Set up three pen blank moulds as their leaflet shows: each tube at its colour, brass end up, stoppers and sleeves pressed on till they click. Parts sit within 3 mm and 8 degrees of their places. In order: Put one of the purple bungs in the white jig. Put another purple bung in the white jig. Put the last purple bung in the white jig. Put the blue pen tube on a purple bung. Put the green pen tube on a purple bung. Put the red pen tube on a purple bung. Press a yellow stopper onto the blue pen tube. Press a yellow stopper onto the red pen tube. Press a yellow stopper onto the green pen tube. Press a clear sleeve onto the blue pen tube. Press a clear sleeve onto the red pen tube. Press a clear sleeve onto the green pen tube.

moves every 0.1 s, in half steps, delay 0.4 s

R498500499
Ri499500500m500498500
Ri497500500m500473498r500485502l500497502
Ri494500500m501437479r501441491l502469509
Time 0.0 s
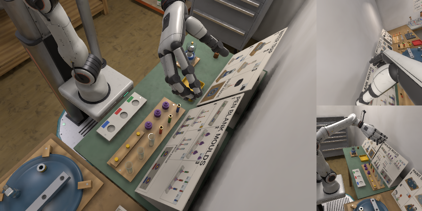C558 R542596339574549453444505417136t521485675i530648677m506649678r482650673l460647646e413595415

Ri493500499m502423446r502417458l509424494
Rm503446439r503431425l510414454
Rm502478458r502469435l506447436
Rm501496484l501487452
Rm500499491r501500492l499502479
Ri500501500r501500497l501501492
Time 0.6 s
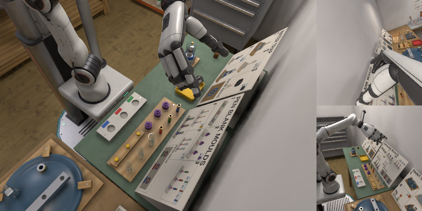C558 R542596339574549453444505417103t521484675i523645677m507572639r484572645l466587649e413595415

R498502499t500506501i500496500
R497506503t500511501i500490500
R496514507502502501500t500513501i500488500m500500499
R493522510503502503500t500513500i500489500
R492532512503504503500t499512500i499488500
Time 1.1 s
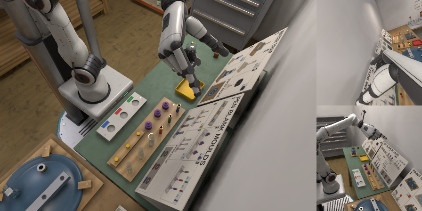C558 R542596339574549453444505417097t521485675i522643678m508562606r486557594l469555586e413595415

R489540515503504503500t499512500i499488500
R488550519506506506500t500513500i500489500
R484552522508508509500t500512500i500489495
R486554525508508509500t501510499i500488488
R486556525510508509500t500509494i501488481
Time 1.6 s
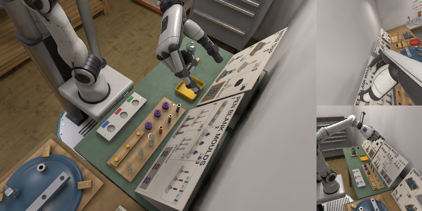C558 R540603342572551453442506419066t521505677i521624678m509562605r486557594l470555585e411596414

R486556523510508509500t500510486i502489484
R487556521509510511500t501508483i502490491
R486556523511510512500t500502492i502490498
R486556523511510512500t501505491i501494499
R486554523511510512500t502510495i501494500
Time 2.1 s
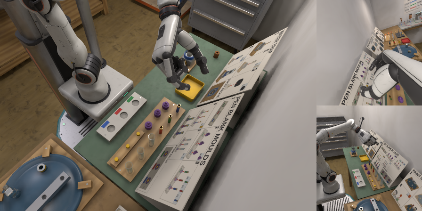C558 R536618349564559451436507424037t522523673i522602662m509562605r486557594l470555585e412595413

R486554523513510512500t502511495
R486556523513510512500t501509498
R486556523511510512500t501504499
R486554523511510512500
R487554521511510512500t500501500
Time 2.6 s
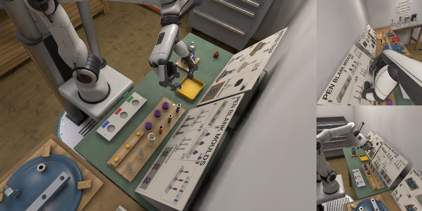C558 R532634355553570451428506431019t524536656i525591657m509561605r486557594l470555585e417595412

R486556523511510512500t500499500i500498499l500500499
R486556523512510510500t500505498i501493497m500500497r500501497l500501497
R486554523510510509500t500501500i500499499m500501500r500501500l500500499
R486554523510510509500t500501501i499502501l500500501
R486554523510508509500m500500502
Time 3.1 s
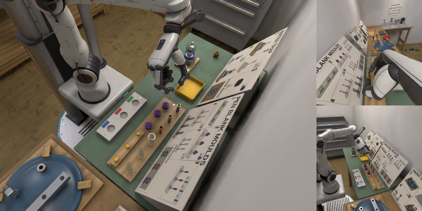C558 R527651362540580454421504439012t525542654i525590657m509561605r486557594l470555585e424594412

R484556522510508509500m500500501
R485552520508506509500
R488548519506506506500
R488540517507504504500
R489534513505502504500
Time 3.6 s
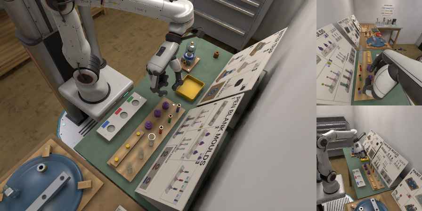C558 R523667369528586458415502447011t525544655i525589657m509562605r486557594l469555585e430594412

R493524508503502503500
R494514505
R497506503
R497502501
R498500499502500501500
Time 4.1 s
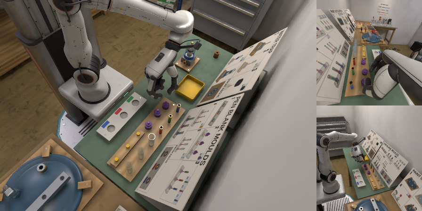C558 R520679374522589461413500451011t525543655i525589657m509562605r486557594l469555585e435594413

hold
hold
R502504494
R506512487
R508522482501500498500
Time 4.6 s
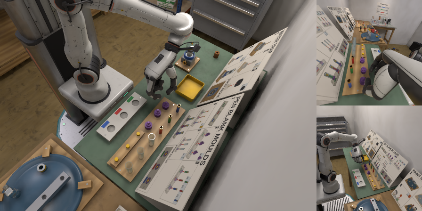C558 R520681375521590462413500451011t525543655i525589657m509562605r486557594l469555585e435594413

R511532478
R510532482501500498500
R504526489
R499516497
hold
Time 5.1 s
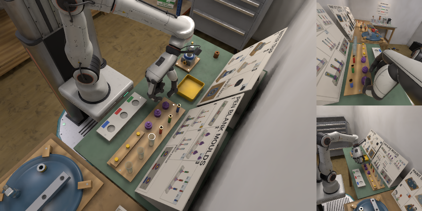C558 R521684372522590462413500451011t525543655i525589657m509562605r486557594l469555585e438594412

hold
hold
hold
hold
hold
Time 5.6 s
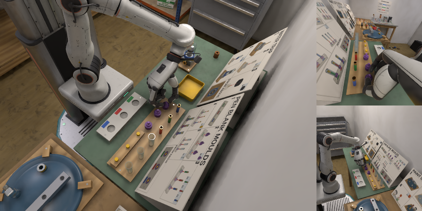C558 R523690370522590462413501451011t525543655i525589657m509562605r486557594l469555585e440594412

R499498497
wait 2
Rt500501500i500499500
R498500499t500506500i501495500
hold
R497500501i501494500
Rt500497500i501494500
Ri500498500
Rt500502498i500497498m500500499r500500499l501500499
Rt500506498i500496497m500500497r500500497l501501497
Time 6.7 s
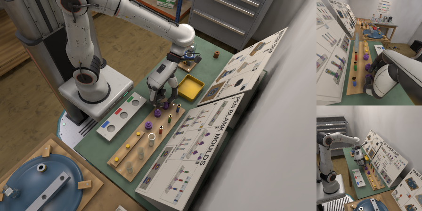C558 R522690370522590462413501451004t525549655i526585657m509562605r486557594l469555585e440594412

Rt500506498m500500495r500500496l501501496
Rt500504499i500497499r500500496l500500496
Rt500503499m500500496r499501497l500500497
Rt500504499i500497499m500500497r499501497
Rt501505499i501496499m500500497r499501497l500501498
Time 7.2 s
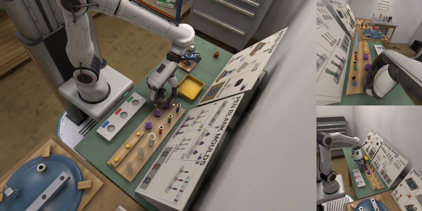C558 R522690370522590462413501451000t525549654i526580655m509562603r486558592l470556583e440594412

Rt501506498i501495498m500500497r500501497l500501498
R497498497i501494498r500501497l501501498
R497490497t501507497m500501497l501501498
R494480500t500507497i501494497r500501498l501501498
R476466503t500508497i501493497m500501497r500501497l500501498
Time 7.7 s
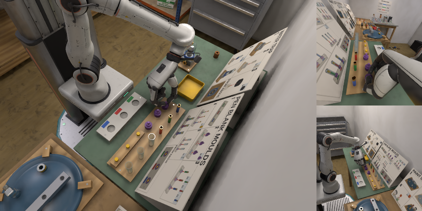C558 R522689370522590462413501451000t525550654i526580656m509562597r486558586l469557578e440594412

R453460502t500505499i501496498m500501496r500501497l500501497
R430468503t501504499r500501497
R412478506t501505498i501495497
R406488506t501506497i501494497m500500499r499501498l500500499
R406498506t501507497i501493497m500500499
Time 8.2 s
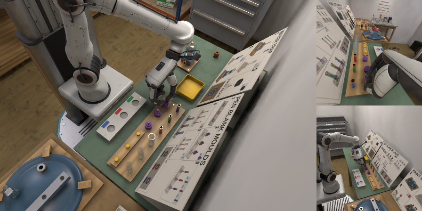C558 R519684370522590462413501451000t524552654i526578656m509563593r486560583l469559575e432594412

R418510505t501508496i502492496
R434520504t501509496i502491495
R460526502
R485524500t501510496i501490495
R496514499501502503500
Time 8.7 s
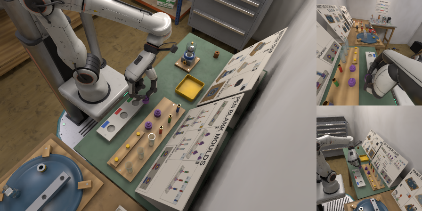C558 R495680372524590462413502450000t525552654i526578656m509564590r485561580l468559573e406597410

Rt501508497i501492496m500500499
Rt501507497i501493496r500501499
Rt501504499i501496498l501501499
R500500500
R502504501502500501500l501500500
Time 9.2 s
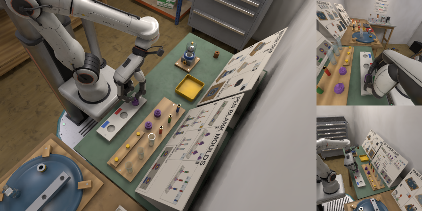C558 R488686372523590462413501451000t525552654i526578656m509564589r485561580l468559573e402598410

R503508503
R503510503502500501500
R502512501
R500512500
R498510499
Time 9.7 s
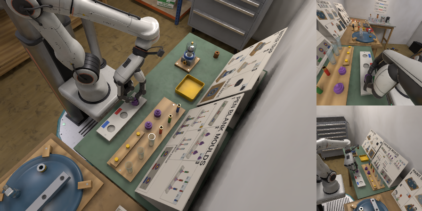C558 R488686373522590463413501451000t525552655i527578656m509564589r486561579l469560572e403598410

hold
Rt500505498i500495497
R501502498t500506498i500494497
Rt500507497i501493496
Rt500505498i501494497
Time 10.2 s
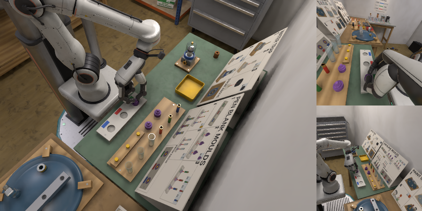C558 R488689373522590463413501451000t525552654i527578656m509564589r486561579l469560572e404597410

Rt500502499i500498499
R500500500t500499500i500501500
R500498500t500498500
Rt500498500i500502500
R501498498t500497500i499502500
Rt500494500i499507500m500499503r500499502l500499502
Rt500493500i499509500m500499508
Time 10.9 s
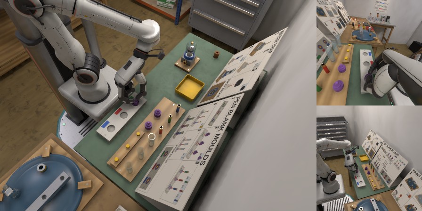C558 R488689373522591464413502451000t525551654i526580656m509564589r486561579l469560572e404597410

Rt500495500m500499508r500497508l501497507
Rm500500509r500498505l501498504
Rm500500508r500496506l501498507
R498496499t500501500m500499507r500499507l501499506
R498486499i500499500m500500503l501499506
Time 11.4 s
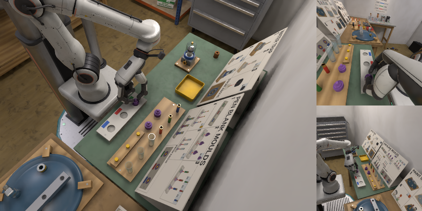C558 R489689373522591464413501451010t525544654i525588656m509563594r486560581l468559574e405597410

R503478499m500500502r500501504l501500503
R514470494500496500500r500500502
R530468486500492500500
R553476477498486499500
R568488471498482499500
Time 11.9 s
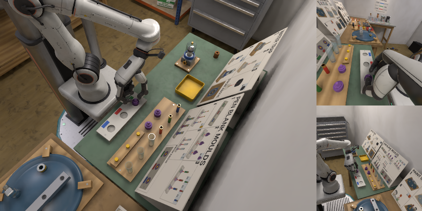C558 R488687373522590464413502451011t525544654i525590657m509562604r486557592l470555584e403598410

R568496471498482499500
R556500476498486499500
R539500483498492499500
R522500490499494497500
R510500495
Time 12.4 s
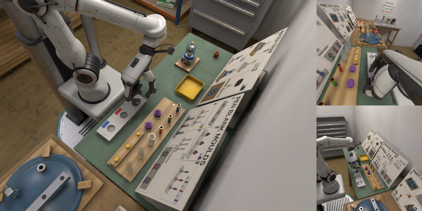C558 R502681368526591466419501441010t525544654i525589657m509562605r486557594l470556585e412596412

hold
hold
R504506493
R509516484
R513526479498500499500
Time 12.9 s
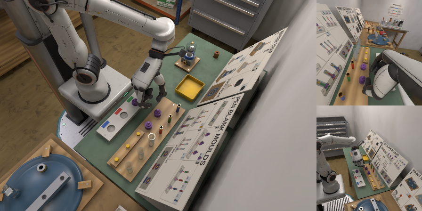C558 R510681365528590467423501437010t525544654i525589657m509562605r486557594l470556585e416595412

R516530478
R511530485
R504522493
R498510499501500498500
hold
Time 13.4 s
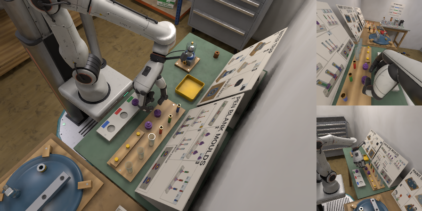C558 R512685361528590466423501436010t525544654i525589657m509562605r486557594l470556585e421594412

R498500499
hold
Rt499502500i500497500
Rt500504500i501495500
Ri501495500
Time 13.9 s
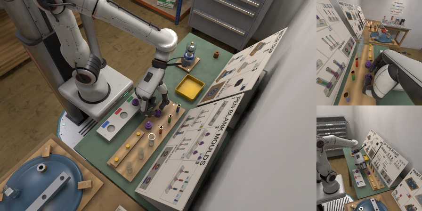C558 R513690360529590466423501437010t525544654i525589657m509562605r486557594l470556585e423594412

Rt500503500i500495500
Rt500503500i500495500
Rt500498500i501495500
Ri501495500
Rt500503499i500497498r500500499l500500499
Ri500498498m500500497r500501497l500500497
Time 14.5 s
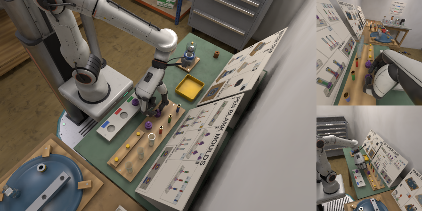C558 R513689360529590466423501437003t525548654i525583657m509562605r486557594l470556585e423594412

Rt500506499i500497498m500500496r500501496l500500496
Rt500504499m500500496r500501496l501501497
Rt500504499i500497499m500500496r500501497l501501497
Rt501504499i501496499m500500496r500501497l500501497
R498496499t501505498i501495498m500500496r500501497
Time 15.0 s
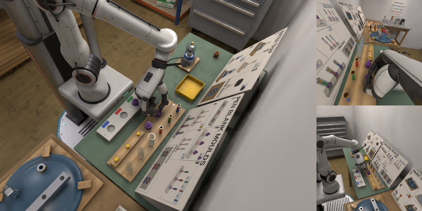C558 R513689360529590467423501437000t525550654i526579656m509562603r486557591l470556583e423594412

R498488499500502500500t501506498i501494498m500500497r500501497l500501498
R494476500500504500500t501507497i501494497m500500496r500501496l501501497
R473466498500510500500t500504499i500496499m500500496l501501497
R447462496500516500500m500500496r499501496l500501497
R425470493500524500500t500505499i501496498m500501497r499501497l500501497
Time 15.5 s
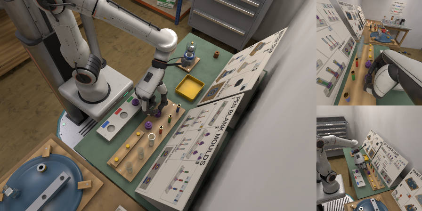C558 R513689360529590466423501437000t525551654i526577656m510562597r486559586l469557578e422594412

R412480493500532500500t501506498i501494497m500501497r499501497
R406490493499536502500t501507497i501493496r500501498
R408498494499534502500t501508496m500501499
R414510494499530502500t502509496i502492495r500501499
R428520494499524502500t502510495i502491494
